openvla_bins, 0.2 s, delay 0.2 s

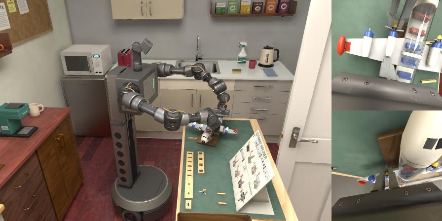R 353 155 1804, 26 36 89, -93 -15 34, 11. L 390 109 1885, -8 98 20, -93 -15 33, 0. Base. Camera 1080, -2 -89 -46

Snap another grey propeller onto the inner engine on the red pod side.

126 125 121 128 128 128 63 128 110 119 128 128 128 0 128 128 128
